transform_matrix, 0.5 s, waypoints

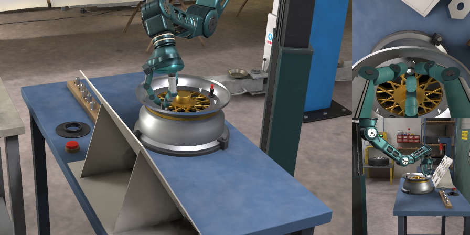R 310 511 139, 1 0 -100, 48 -88 1, 15, tips 0 -16 151, 13 8 151, -13 8 151. Base. Camera 264 2001 813, 1 -90 -44, -100 -3 4
matrix: 0.879 0.477 0.006 0.310 0.477 -0.879 -0.004 0.511 0.004 0.007 -1.000 0.139; gripper: 0.015; thumb: 0.000 -0.016 0.151; index: 0.013 0.008 0.151; middle: -0.013 0.008 0.151
base: 0.000 0.000 0.000

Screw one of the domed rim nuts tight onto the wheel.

matrix: 0.664 0.748 0.003 0.310 0.748 -0.664 -0.001 0.512 0.002 0.003 -1.000 0.129; gripper: 0.000; thumb: 0.000 -0.003 0.145; index: -0.004 -0.002 0.142; middle: 0.005 -0.003 0.141
